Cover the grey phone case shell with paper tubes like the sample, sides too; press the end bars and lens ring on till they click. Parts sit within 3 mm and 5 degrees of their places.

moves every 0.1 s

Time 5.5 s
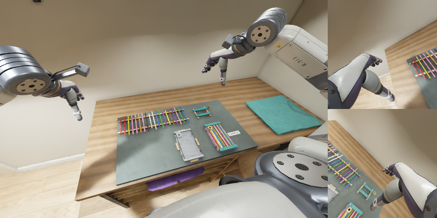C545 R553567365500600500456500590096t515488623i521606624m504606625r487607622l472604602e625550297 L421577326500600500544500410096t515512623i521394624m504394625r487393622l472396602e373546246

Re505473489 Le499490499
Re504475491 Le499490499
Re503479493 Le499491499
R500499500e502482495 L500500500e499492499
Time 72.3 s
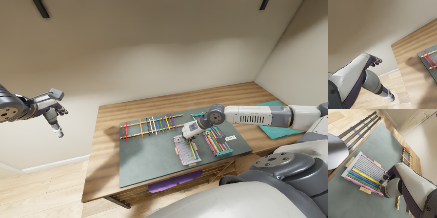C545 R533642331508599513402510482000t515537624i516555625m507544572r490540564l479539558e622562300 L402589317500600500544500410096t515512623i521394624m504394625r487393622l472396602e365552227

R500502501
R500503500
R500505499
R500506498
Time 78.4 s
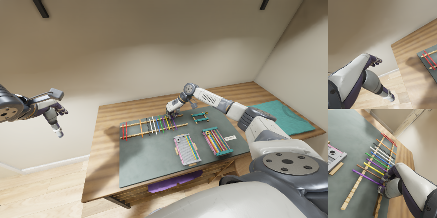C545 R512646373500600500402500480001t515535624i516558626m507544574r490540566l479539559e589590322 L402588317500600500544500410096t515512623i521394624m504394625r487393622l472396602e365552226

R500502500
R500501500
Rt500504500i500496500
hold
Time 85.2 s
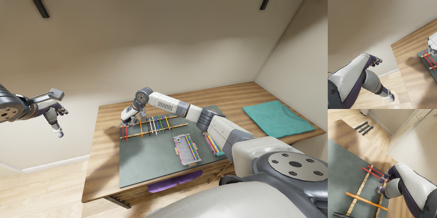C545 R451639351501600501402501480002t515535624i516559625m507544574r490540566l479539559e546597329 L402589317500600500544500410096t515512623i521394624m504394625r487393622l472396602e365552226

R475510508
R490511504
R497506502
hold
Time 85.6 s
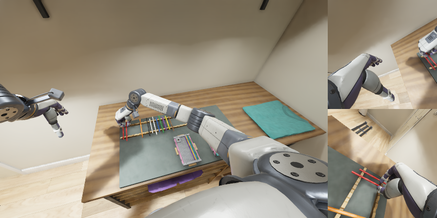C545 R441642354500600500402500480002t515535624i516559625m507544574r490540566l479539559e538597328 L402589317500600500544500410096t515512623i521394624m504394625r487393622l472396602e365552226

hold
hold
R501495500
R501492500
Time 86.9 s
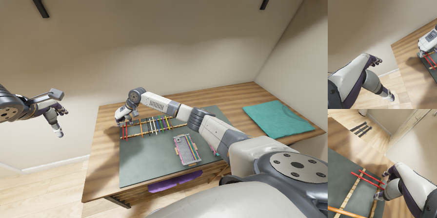C545 R442640354500600500402500480048t514505627i514592627m507544574r490540566l479539559e539596328 L402589317500600500544500410096t515512623i521394624m504394625r487393622l472396602e365552226

hold
hold
hold
hold
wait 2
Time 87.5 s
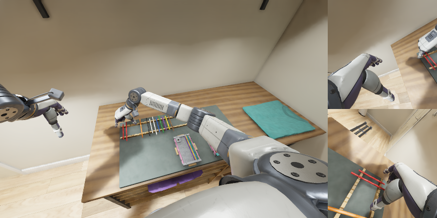C545 R441640354500600500402500480070t515488623i515601625m507544574r490540566l479539559e539596328 L402589317500600500544500410096t515512623i521394624m504394625r487393622l472396602e365552226

R501496497499499501500t500512501i500494500
R502493493499498503500t500517500i500489500
R503496488498496508500t500515498
R504502484497495512500t500511492i500490491
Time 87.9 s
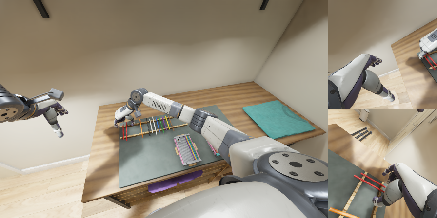C545 R442638351494600499403494477050t515503623i515591625m507544574r490540566l479539559e542598328 L402589317500600500544500410096t515512623i521394624m504394625r487393622l472396602e366552226

R504511487498496509500t500512485i500488483
R502516493t500510486i501489484
R500513497t501512490i501490490
Rt502514496i502490497
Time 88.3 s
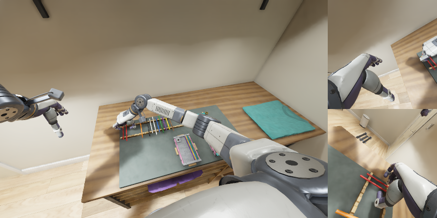C545 R443643347486599496405486474026t516518608i516575608m507544574r490540566l479539559e545603324 L402589317500600500544500410096t515512623i521394624m504394625r487393622l472396602e366552226

Rt501509498i501490499
Rt501509499i502488500
Ri500495500
Ri500495500
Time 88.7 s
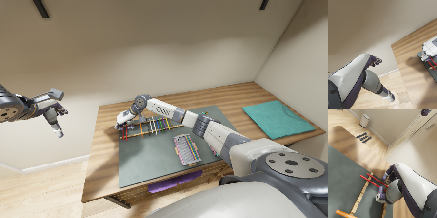C545 R443643347487599496405486474010t517529606i518564608m507544574r490540566l479539559e545603324 L402589317500600500544500410096t515512623i521394624m504394625r487393622l472396602e365552226

Rt500504500i500499500
Rt500499499i501494498m500499499r500500499l500500499
Rt500497500i500498500m500499500r499500500l500500501
Rt500501499i500498499r499500500l500500501
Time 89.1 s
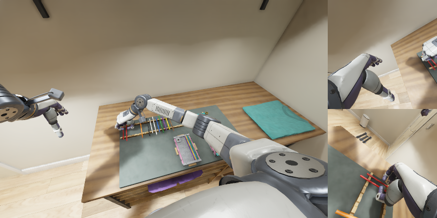C545 R443643347487599496405486474008t517529606i518560607m507543573r490540566l479539559e545603324 L402589317500600500544500410096t515512623i521394624m504394625r487393622l472396602e365552226

Rt501510496i501492496m500500499r500500498l500500499
Rt500504500i500499500m499500501r501500500l501500500
Rt501505498i501495498m500500499r501500499l500500499
R500501500t500497503i499505503m500500501r500500501l500500501
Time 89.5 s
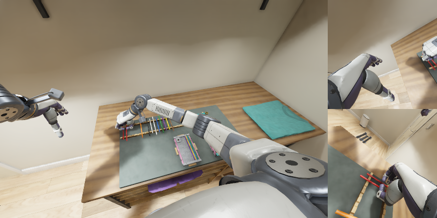C545 R443643347487599496405486474000t518535605i519557606m506543574r490540565l479539559e545603324 L402589317500600500544500410096t515512623i521394624m504394625r487393622l472396602e365552226

R500508502
R499517503
R499517502
R499511501
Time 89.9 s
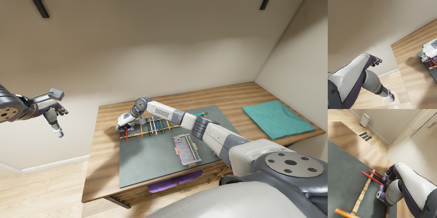C545 R442648348487599496405486474004t518533607i518561608m507543574r490540566l478539560e544604323 L402589317500600500544500410096t515512623i521394624m504394625r487393622l472396602e365552226

R500504501
R501504501
hold
hold
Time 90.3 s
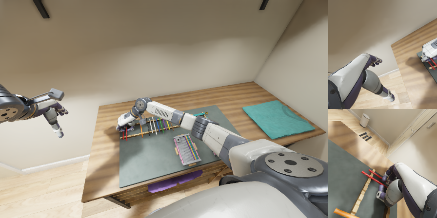C545 R442649349486599496405486474004t518533607i518560607m507543574r490540566l478539560e544604323 L402589317500600500544500410096t515512623i521394624m504394625r487393622l472396602e365552227

Rt499505499i500497501
hold
Rt500505500i500497502
R500502500i500497501
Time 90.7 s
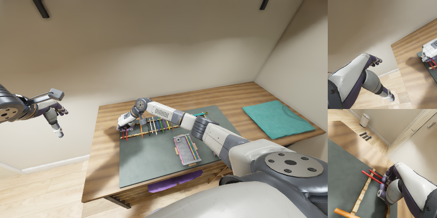C545 R442649349486599496405486474000t517538606i519556607m507543574r490540566l478539560e544604323 L402589317500600500544500410096t515512623i521394624m504394625r487393622l472396602e365552227

Ri500497501
Rt500496500i500496501
Rt500498499i500499500
Rt500502498i500499499m500500498r500500498l501500498
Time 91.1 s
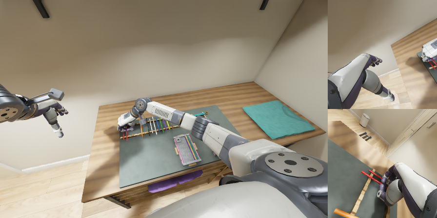C545 R442649348486599496405486474000t517535606i519553607m507543574r490540566l478539560e544604323 L402589317500600500544500410096t515512623i521394624m504394625r487393622l472396602e365552227

Rt501505498i501498498m500500497r500500497
Rm500500497l501500497
Rm500500497r500500497l501500497
Rm500500497r500500497
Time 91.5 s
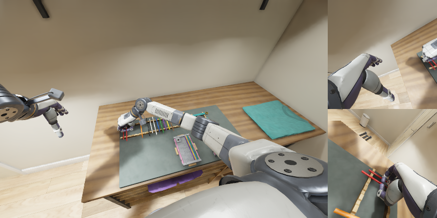C545 R442649349486599496405486474000t518537606i520553607m507543570r490540562l479539556e544604323 L402589317500600500544500410096t515512623i521394624m504394625r487393622l472396602e365552226

Rm500500497l500500498
R501499500m500500497r500500497l500500498
R501490500
R506480499t500504498i500497499m500500497r500501498l500501498
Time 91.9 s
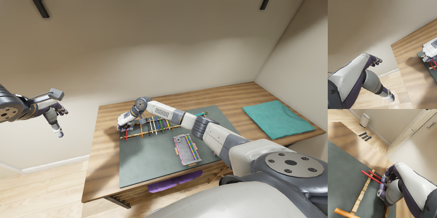C545 R443646348487599496405486474000t518537606i520553607m507543567r490540559l479539554e544604323 L402589317500600500544500410096t515512623i521394624m504394625r487393622l472396602e366552226

R520473494501500499500e525491508
R536476490501500498500
R547485487501500497500m500501499r499501499l500501499
R552496485501500496500
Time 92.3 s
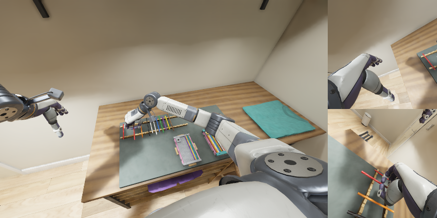C545 R456638345489599498404489474000t518537606i519553607m507543565r490541558l479540553e559601325 L402588317500600500544500410096t515512623i521394624m504394625r487393622l472396602e365552226

R553500484502500496500
R553500484502500496500
R552500485502500495500
R553500485502500495500
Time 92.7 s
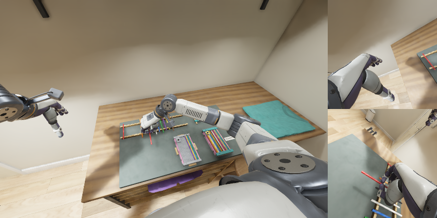C545 R481638338496600503404497474000t518537606i519553607m507544564r490541558l478541552e580598321 L402588317500600500544500410096t515512623i521394624m504394625r487393622l472396602e365552226

R553501485501500496500
R553500485501500496500
R553500484501500496500
R553500485502500496500
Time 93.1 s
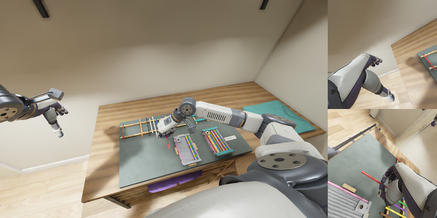C545 R504638332501600505403502474000t518537606i519553607m507544564r490541558l478541552e601589313 L402588317500600500544500410096t515512623i521394624m504394625r487393622l472396602e365552226

R553501484502500496500
R553501485502500496500
R551503485501500496500
R544506487501500496500
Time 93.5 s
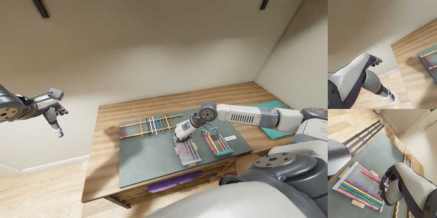C545 R524639327506600508404508474000t518537606i519553607m507544564r490541558l478541552e618571303 L402588317500600500544500410096t515512623i521394624m504394625r487393622l472396602e365552226

R529512492
R513514497
R504509499
R501503500
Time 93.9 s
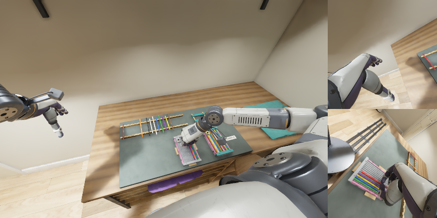C545 R532643325508599508404510474000t518537606i519553607m507544564r490541558l478541552e622564300 L402588317500600500544500410096t515512623i521394624m504394625r487393622l472396602e365552226

hold
hold
R499503500499500499500
R498506500497499499500
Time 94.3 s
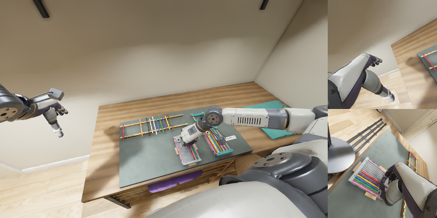C545 R532644325509599507404510474000t518537606i519553607m507544564r490541558l478541552e621565300 L402588317500600500544500410096t515512623i521394624m504394625r487393622l472396602e365552227

R498508500495499499500
R498507500495499499500
R499506500
R499504500
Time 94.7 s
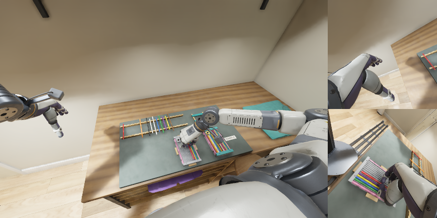C545 R532647324510599502404510472000t518537606i519553607m507544564r490541558l478541552e620570301 L402588317500600500544500410096t515512623i521394624m504394625r487393622l472396602e365552226

R500505500
R501506499
R501505498
R501502497501500500500t500503499r500501500
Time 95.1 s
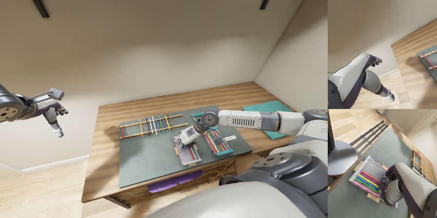C545 R532649324510600502404510472000t518537606i519553607m507544564r490541558l478541552e619571301 L402588317500600500544500410096t515512623i521394624m504394625r487393622l472396602e365552226

R501501497t500501500i500499500
Rt500499500i500501500r500499500
Rt500496500i500503500r500499500
Rt501494502i500505500
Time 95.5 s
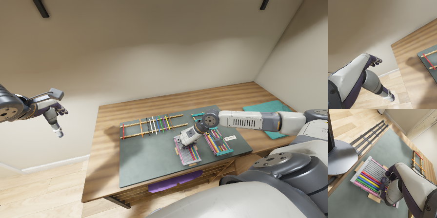C545 R532649323510599503404510472000t517537606i519554607m507544564r490541558l478541552e620570301 L402588317500600500544500410096t515512623i521394624m504394625r487393622l472396602e365552226

Rt500495502
R500500500t500496501
Rt500496500
hold
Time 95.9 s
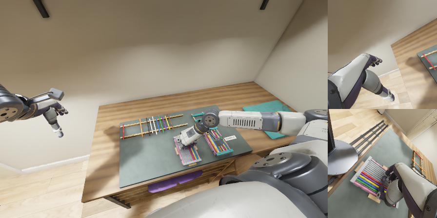C545 R532649323510599503404510472005t517532606i519558608m507544564r490541558l478541552e620570301 L402588317500600500544500410096t515512623i521394624m504394625r487393622l472396602e365552226

hold
Rt500501500i499502500m500499504r500500502l500499502
Rt500502501
Rt500502500
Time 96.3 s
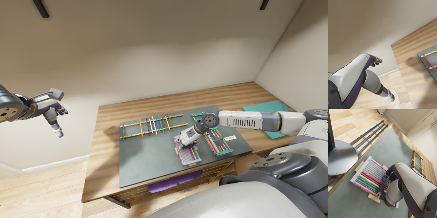C545 R532649323510599503404510472005t517532606i518560608m507543568r490541559l478540554e620570301 L402588317500600500544500410096t515512623i521394624m504394625r487393622l472396602e366552226

Rr500500502l501500501
Rt500501500r500500501
hold
hold
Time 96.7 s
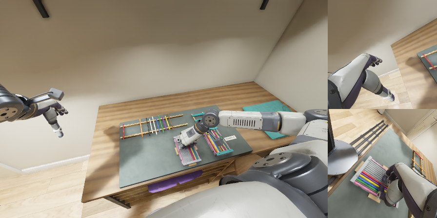C545 R532649323510599503404510472004t517533606i518560608m507543568r490541561l479540555e620570301 L402588317500600500544500410096t515512623i521394624m504394625r487393622l472396602e365552226

hold
hold
R500492500
R500483500
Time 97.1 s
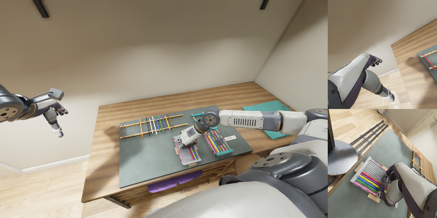C545 R532646323510599503404510473004t517533606i518560608m507543568r490541561l479540555e620569301 L402588317500600500544500410096t515512623i521394624m504394625r487393622l472396602e365552226

R500478500m500500502r500500502l500500502
R500480500m500500504
R500488500m500500505r500501503
R500496500m500500502r500500502l500500502
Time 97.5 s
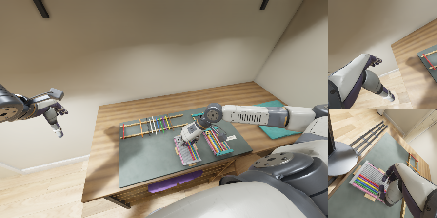C545 R532640323510599503404510472003t517533606i518561608m507543572r490541563l478540557e621565301 L402588317500600500544500410096t515512623i521394624m504394625r487393622l472396602e365552227

Rm500500502r500500502
Rr500500502
Rl500500501
Rt501496504i499505506r500500501
Rt500485514i497518515
Rt501471518i496535517m499501501l501499501
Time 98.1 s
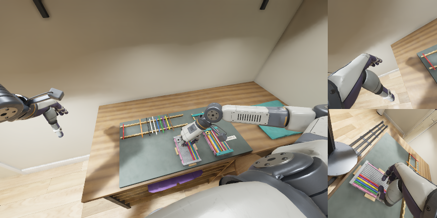C545 R532640323510599503404510472007t518531609i517563611m507543573r490541565l478540559e621565301 L402588317500600500544500410096t515512623i521394624m504394625r487393622l472396602e365552226

Rt500462513i499535510r500499501
Rt499469504i500526500
Rt497482498
Rt497493498
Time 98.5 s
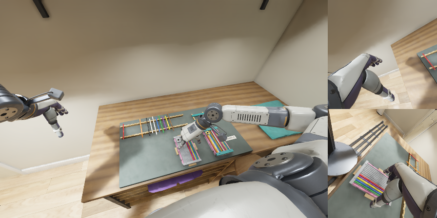C545 R532640323510599503404510472068t517490624i515602625m506544574r490540566l479539559e621565301 L402588317500600500544500410096t515512623i521394624m504394625r487393622l472396602e365552226

hold
hold
hold
R494497505t500510501i500495500
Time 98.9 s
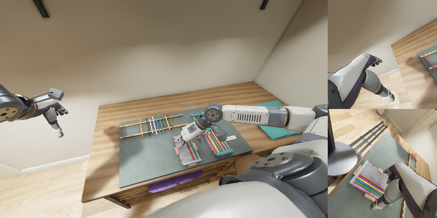C545 R532640323510599503404510472070t515488623i515601625m506544574r490540566l479539559e621565301 L402588317500600500544500410096t515512623i521394624m504394625r487393622l472396602e365552226

R486494512500501500500t500517501i500489500
R475495522500502501500
R465498531500502502500t500513500e474536521
R459499536499502503500t500514500i500493499
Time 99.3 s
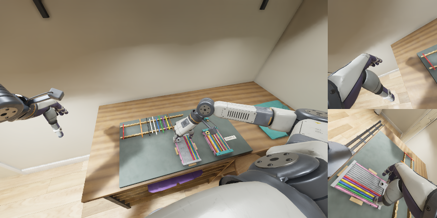C545 R522638332508600503404509475047t515505624i515590625m506544574r490540566l479539559e614576306 L402588317500600500544500410096t515512623i521394624m504394625r487393622l472396602e365552227

R458500537499502503500t500515500i500488500
R458500537500502503500t500513500i500488500
R458500537500502503500t500510500i500488500
R459500537500502502500t500508500i500488500
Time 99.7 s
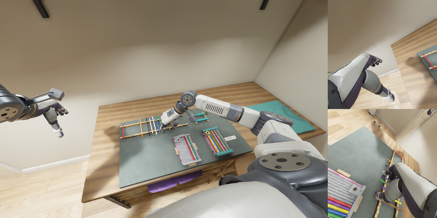C545 R506638345504600501403505477026t515520624i515578625m506544574r490540566l479539559e597590316 L402589317500600500544500410096t515512623i521394624m504394625r487393622l472396602e365552226

R458500537500502502500t500508500i500488500
R459501536500502503500t500509500i500488500
R462504534500502503500t500509500i500489500
R473508524t501504499i501494499r500500499
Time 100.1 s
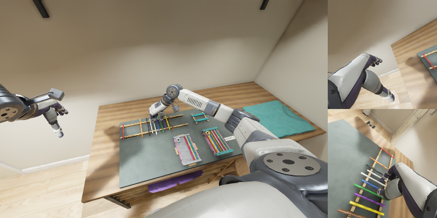C545 R486639362501600500402501480007t515531624i515563626m506544574r490540566l479539559e576595325 L402589317500600500544500410096t515512623i521394624m504394625r487393622l472396602e366552226

R485512513t502517494i503481493m500500497r500500497l500500498
R495509505t501502499i501495499m501500500r500500499l501500500
Rt501514496i502486495m500500498r500500499l500500499
Rt501514495i502486494m500500497r500500497l501500497
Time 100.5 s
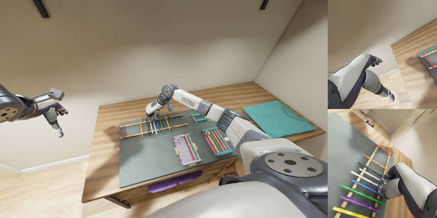C545 R482642365500600500402500480000t516539622i517552623m506544573r490540565l479539559e571596326 L402589317500600500544500410096t515512623i521394624m504394625r487393622l472396602e365552226

Rt500498501i500502501m500500501r500500501l500500501
R500501500t499493503i498508503r500500502
R499506500t500497501i500504501m500500502r500500502l500500502
R499510500t499497501i499505501m500500501r500500501l500500501
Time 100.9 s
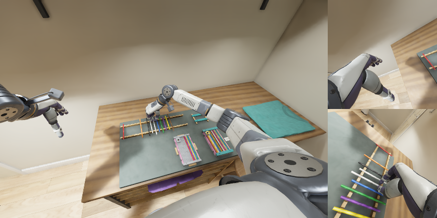C545 R482643365500600500402500480000t515535624i516556625m506544574r490540566l479539559e571596326 L402589317500600500544500410096t515512623i521394624m504394625r487393622l472396602e366552226

R500510499
R500507500t500499501
R500504500
Ri500501501
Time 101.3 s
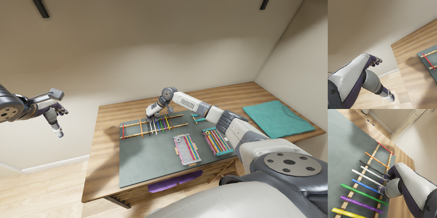C545 R482646365500600500402500480001t515535624i516557625m506544574r490540566l479539560e570598325 L402589317500600500544500410096t515512623i521394624m504394625r487393622l472396602e365552226

hold
Rt500506500i500497501
Ri500496500
Rt500506500i501494500
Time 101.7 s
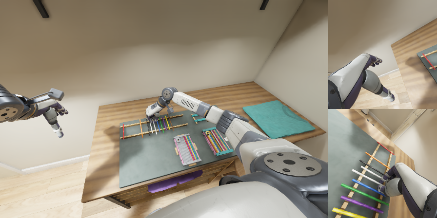C545 R482646365500600500402500480000t515538625i516556626m506544574r490540566l479539560e570598325 L402589317500600500544500410096t515512623i521394624m504394625r487393622l472396602e365552226

Rt500503499i500496499
Rm500500499r500500499l500500499
Ri501496498m500500498r500501498
Ri500499499l500501498
